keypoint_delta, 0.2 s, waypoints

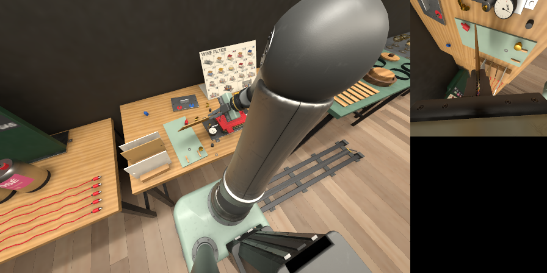R 30 471 429, -73 67 10, 39 54 -74, 3. Base. Camera 676, 0 83 56, 100 0 0

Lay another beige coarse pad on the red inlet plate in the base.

R560514510483458536482474538 B500500500
